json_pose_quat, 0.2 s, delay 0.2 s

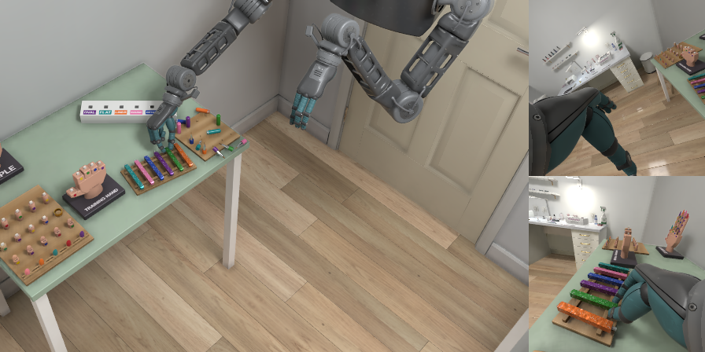R 530 -419 795, 26 39 -88, 91 -40 10, 2, tips 15 34 125, 16 58 126, 6 44 74, -10 40 66. L 460 -3 1138, 0 0 -100, -100 0 0, 96, tips 15 12 123, 21 -106 124, 4 -106 125, -13 -107 122. Base. Camera 1614 468 2301, -58 -29 -76, -51 85 7
{"right": {"position": [0.530, -0.419, 0.795], "rotation": [0.092, -0.806, -0.540, -0.226], "gripper": 0.002, "thumb": [0.015, 0.034, 0.125], "index": [0.016, 0.058, 0.126], "middle": [0.006, 0.044, 0.074], "ring": [-0.010, 0.040, 0.066]}, "left": {"position": [0.460, -0.003, 1.138], "rotation": [0.000, 0.707, -0.707, 0.000], "gripper": 0.096, "thumb": [0.015, 0.012, 0.123], "index": [0.021, -0.106, 0.124], "middle": [0.004, -0.106, 0.125], "ring": [-0.013, -0.107, 0.122]}, "base": [0.000, 0.000, 0.000]}

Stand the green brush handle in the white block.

{"right": {"position": [0.534, -0.412, 0.835], "gripper": 0.000, "thumb": [0.015, 0.036, 0.125], "index": [0.016, 0.056, 0.125], "middle": [0.006, 0.044, 0.072], "ring": [-0.010, 0.040, 0.064]}}
